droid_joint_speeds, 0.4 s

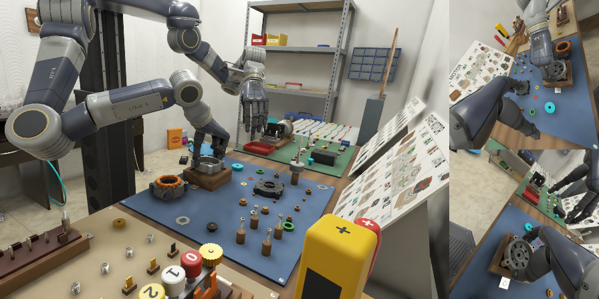R joints 43 39 -83 105 61 -76 -31, 368 -13 68, -3 -2 -100, 12 99 -2, 71, tips 15 6 124, 23 91 126, 6 92 125, -10 43 55, -22 42 50. L joints 66 59 -83 116 71 -73 -11, 410 140 155, 0 0 -100, -56 83 0, 96, tips 15 12 123, 21 -106 124, 4 -106 125, -13 -107 122, -28 -104 102. Torso joints 619. Base. Camera 764 -585 332, -49 82 -32, 85 53 6

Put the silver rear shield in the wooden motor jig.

[-0.04, 0.01, 0.02, -0.07, 0.04, 0.00, -0.01, 0.42, 0.000, 0.000, 0.000, 0.000, 0.000, 0.000, 0.000, 0.000, 0.000, 0.000, 0.000, 0.000, 0.000, 0.000, 0.000, 0.00, 0.00, 0.00, 0.00, 0.00, 0.00, 0.00, 0.00, 0.000, 0.000, 0.000, 0.000, 0.000, 0.000, 0.000, 0.000, 0.000, 0.000, 0.000, 0.000, 0.000, 0.000, 0.000, 0.000, 0.000, 0.000, 0.000]
